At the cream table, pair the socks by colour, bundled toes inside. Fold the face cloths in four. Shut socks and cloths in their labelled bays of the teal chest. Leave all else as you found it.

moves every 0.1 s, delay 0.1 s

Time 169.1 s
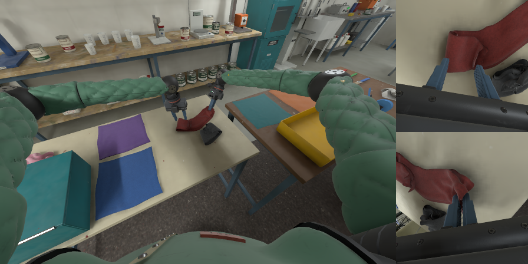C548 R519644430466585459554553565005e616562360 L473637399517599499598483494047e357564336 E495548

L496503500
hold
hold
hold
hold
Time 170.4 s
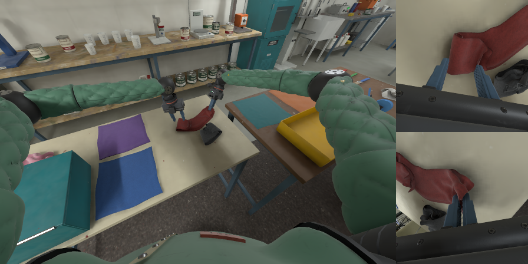C548 R519644430466585459554553565005e616562360 L472638399520598499598480494047e354566334 E495548

L499512498
L499515498
L500516498500500499500
L500515499e503507501
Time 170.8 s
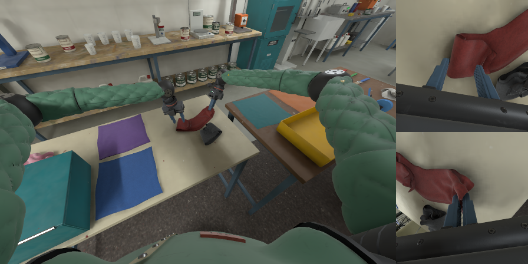C548 R519644430466585459554553565005e616562360 L471642399521598499598479495047e354568333 E495548

L499512499500500499500e503506501
L500509499e504505502
hold
L500502499
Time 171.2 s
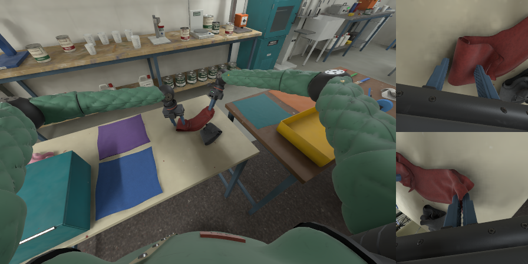C548 R519644430466585459554553565005e616562360 L471647399523597499597477495047e354571333 E495548

hold
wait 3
L500501499
L500503499
L501503499
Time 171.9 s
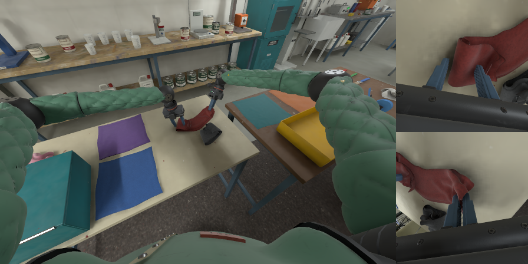C548 R519644430466585459554553565005e616562360 L471648399523597499597477495047e354571333 E495548

L501503499
L501503499
L500503499
L500503499
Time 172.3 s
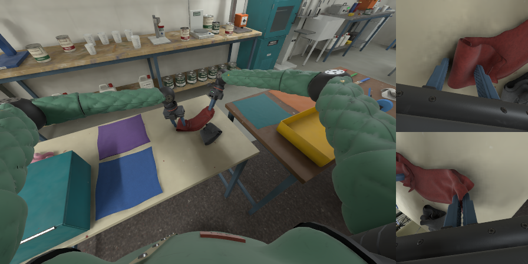C548 R519644430466585459554553565005e616562360 L472649399523597499597477495047e355572333 E495548

L501503499500500500494
L502504499
L503503499500500500488
L504502499
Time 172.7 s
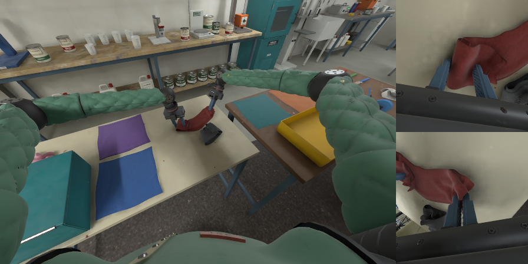C548 R519644430466585459554553565005e616562360 L472650399522597499597478495035e355572333 E495548

L505502499500500499493
L505502499
L504501499500500500493
L504501499
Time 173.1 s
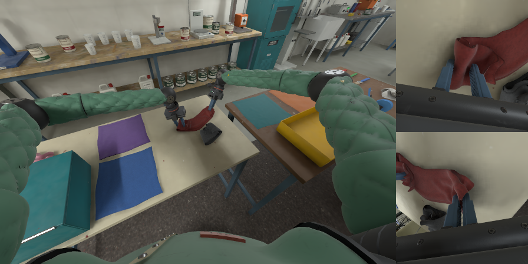C548 R519644430466585459554553565005e616562360 L473650399523597499597477496023e356572334 E495548

L504502499500500500495
L504502498
L504502498500500500493
L503502499
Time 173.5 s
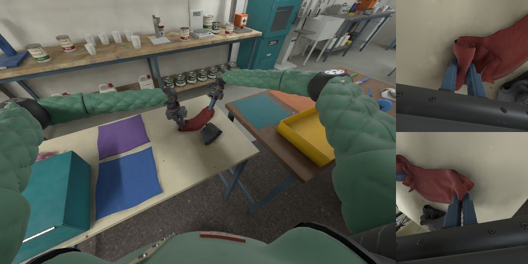C548 R519644430466585459554553565005e616562360 L475650399523597499597477496013e357573334 E495548

L503502499500500500494
L502502499500500500494
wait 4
L500503499
hold
hold
hold
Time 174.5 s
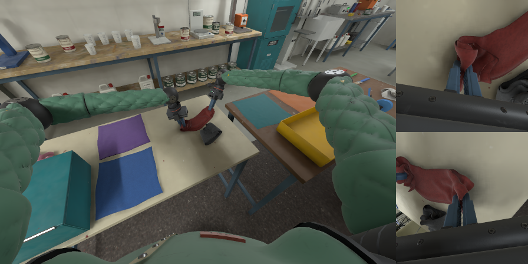C548 R519644430466585459554553565005e616562360 L476650399523597499597477495008e358573335 E495548

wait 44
R500500499499500501500 L500499499
R500500499498500501500 L500496500500499501500
R500500499498500502500 L501492501500498502500
R500500499497501503500 L502488502501497503500
R501500499496501504500 L503486503501497503500
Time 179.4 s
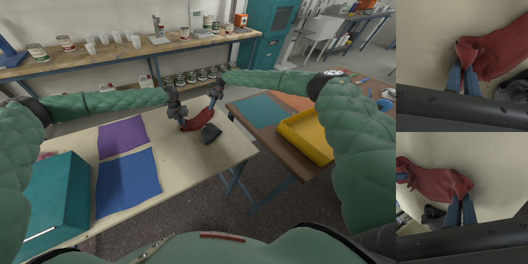C548 R519644430465583457553555564005e616563360 L476648399521598499598479497008e358572335 E495548

R501500498496500504500 L504486503500496503500
R500501498496500503500 L505487503500494504500
R500501499496500503500 L506488504500493504500
R500500499497500503500 L507489504499492505500
